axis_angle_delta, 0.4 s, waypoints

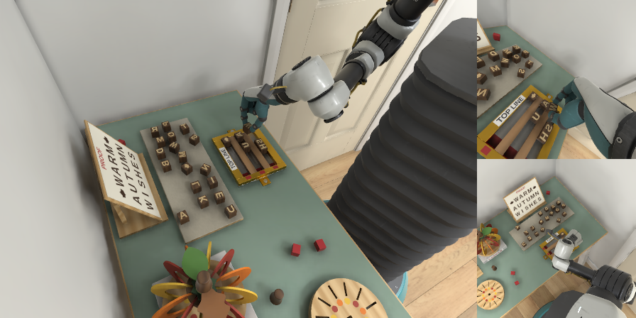R 261 -410 73, 18 -3 -98, -17 -99 0, 7, tips 15 31 124, 16 60 125, 6 45 63, -10 42 56, -22 42 51. Base. Camera 707 -90 597, -50 -38 -78, -68 73 8

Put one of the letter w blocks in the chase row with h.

position: -2.7 -0.9 -1.5; rotation: -0.01 0.04 -1.00 10.4; gripper: 0.0; thumb: 0.1 1.1 -0.3; index: 0.2 -1.2 -0.4; middle: 0.0 0.0 0.0; ring: 0.0 0.0 0.0; little: 0.1 -0.1 0.0
base: 0.0 0.0 0.0
